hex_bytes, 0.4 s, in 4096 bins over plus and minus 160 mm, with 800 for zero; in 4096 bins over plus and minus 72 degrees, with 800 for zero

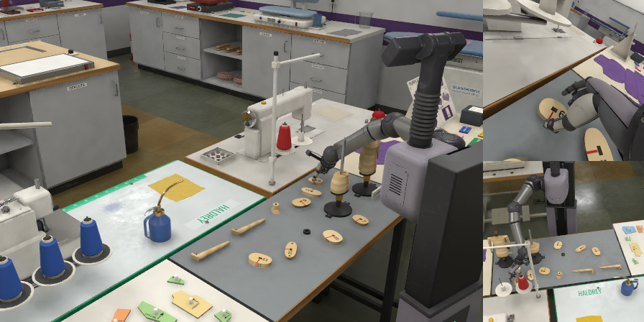R 324 997 1946, -38 91 19, 45 0 89, 38, tips 13 4 105, 13 74 105, 5 37 63, -8 34 55. Base. Camera 1795, 0 43 90, 100 0 0

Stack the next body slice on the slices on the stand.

7B47F88B67F280D8089C78008158008017CF800800800800800800800800800800
